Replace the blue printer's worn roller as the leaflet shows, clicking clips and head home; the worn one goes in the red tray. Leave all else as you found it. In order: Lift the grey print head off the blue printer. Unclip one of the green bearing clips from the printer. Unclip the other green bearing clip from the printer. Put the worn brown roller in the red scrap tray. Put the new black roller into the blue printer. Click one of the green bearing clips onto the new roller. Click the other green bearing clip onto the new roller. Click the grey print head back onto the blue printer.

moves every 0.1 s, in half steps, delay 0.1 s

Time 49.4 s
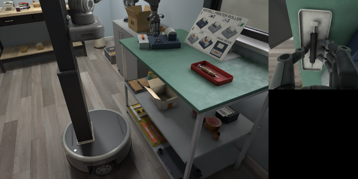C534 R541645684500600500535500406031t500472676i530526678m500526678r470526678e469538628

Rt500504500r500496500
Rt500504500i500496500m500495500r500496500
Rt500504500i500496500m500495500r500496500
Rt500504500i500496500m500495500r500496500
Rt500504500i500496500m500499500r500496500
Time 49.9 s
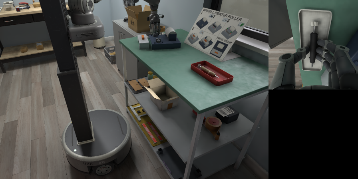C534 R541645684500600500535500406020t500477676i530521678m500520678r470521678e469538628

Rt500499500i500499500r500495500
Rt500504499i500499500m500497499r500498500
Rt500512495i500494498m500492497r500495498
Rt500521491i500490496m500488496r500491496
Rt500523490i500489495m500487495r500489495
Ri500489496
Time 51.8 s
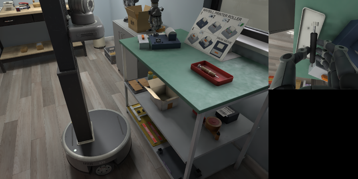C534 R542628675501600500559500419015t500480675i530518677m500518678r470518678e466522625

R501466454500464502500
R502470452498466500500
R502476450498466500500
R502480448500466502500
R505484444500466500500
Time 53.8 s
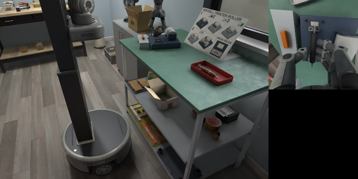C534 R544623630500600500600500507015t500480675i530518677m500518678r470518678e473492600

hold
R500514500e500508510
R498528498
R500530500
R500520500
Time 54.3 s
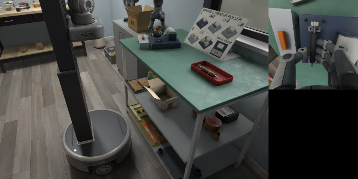C534 R543627629499600500600501507015t500480675i530518677m500518678r470518678e474493601

R500514498
R498514498
R500508500
hold
hold
R500504500t500510496i500494498m500494498r500494498
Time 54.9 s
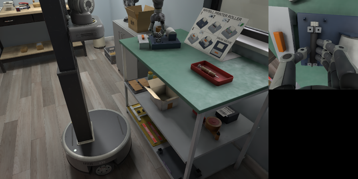C534 R544631629500600500600500507015t500480675i530518677m500518678r470518678e476495602

Rt500500501i500499500m500499500r500499500
Rt500498500i500502500m500502500r500502500
Rt500498500i500503500m500503500r500503500
R498504500t500497499i500504500m500504500r500504500
Rt500494500i500506500m500507500r500507500
Rt500493500
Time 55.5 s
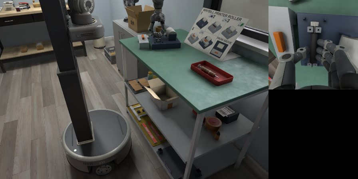C534 R544631629500600500600500507021t500477675i530521678m500521678r470521678e476496602

Rt500496500
Rt500498500
hold
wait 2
R500478500
R496456501
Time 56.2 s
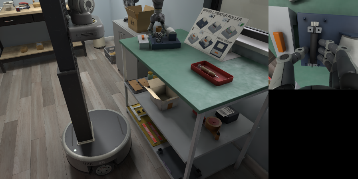C534 R543631629500600500600500507032t500471675i530526678m500527678r470527678e476496602

R477446506
R460448512
R457456516
R464468511
R481484505
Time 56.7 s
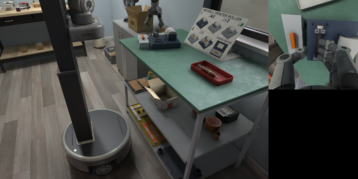C534 R536618632500600500600500507032t500471675i530526678m500527678r470527678e467486599

R496496501
hold
hold
Rt500499501i500501501
Rt500491504i500516504m500509503r500513503
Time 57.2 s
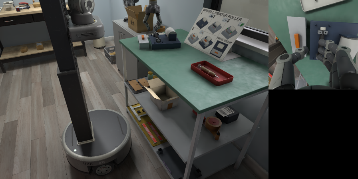C534 R534616632500600500600500507032t500471675i530526678m500527678r470527678e465485599

Rt500470507i500542505m500530506r500546504
Rt500450504i500574493m500548504r500579491
Rt500446497i500579479m500549498r500582478
Rt500459494i500559475m500538494
Rt500478494
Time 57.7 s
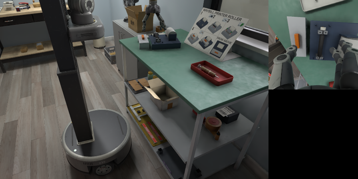C534 R534616632500600500600500507129t500423681i530604672m500576682r470609670e465485599

Rt500489496i500513490r500507494
Rr500505496
R496500501t500497499i500502498
R470496511r500505496
R438492523r500502498
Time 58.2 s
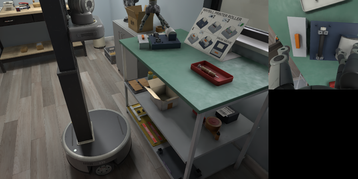C534 R534616633500600500600500507152t500408676i530625657m500590678r470622659e465485599

R414490531
R403490535r500501499
R401490537
R399490537
R399490537500498500500
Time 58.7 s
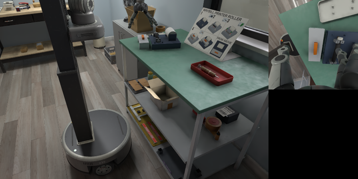C534 R511614641500600500600500507152t500407676i530624657m500590678r470623659e451478599

R399490537
R401490537e441488499
R401490537
R399490539
R401490537
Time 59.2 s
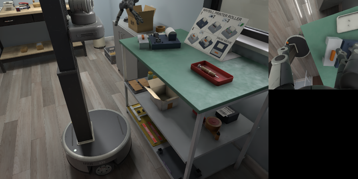C534 R480611653501600500600499507152t500407676i530624657m500590678r470623658e435474598

R401492535
R401490537
R399490539
R399490537
R399490535
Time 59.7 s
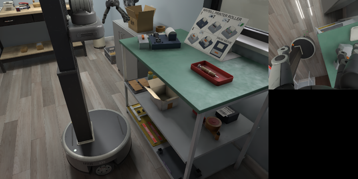C534 R452608663500600500600500507152t500407676i530624657m500590678r470623658e422472597

R403490537
R412492535
R423492528
R444494520
R466496513
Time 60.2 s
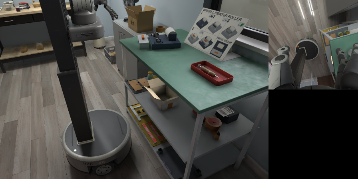C534 R428605672501600500600499508152t500407676i530624657m500590678r470623658e411473597

R485498506
R496500501
hold
hold
hold
hold
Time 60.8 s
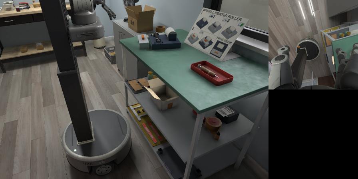C534 R425605673500600500600500508152t500407676i530624657m500590678r470623658e410474598

B496500500
B488500500
B479500500
B470500500
B463500500
